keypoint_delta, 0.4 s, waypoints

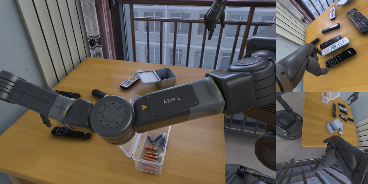R 370 384 1035, 20 97 17, -73 26 -64, 72, tips 15 -12 123, 15 106 124, 6 43 74, -10 40 66, -21 39 60. L -321 488 562, 0 100 0, -15 0 -99, 35, tips 15 -12 124, 15 -82 125, 6 -44 74, -9 -40 65, -21 -39 59. Base. Camera 573, -3 58 82, 100 5 0

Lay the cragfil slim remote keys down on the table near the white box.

R500500500497501497503499503t500500500i500500500m500500500r500500500l500500500 L499565500500500505499500496t500499500i500502500m500500499r499500501l500500500 B500500500
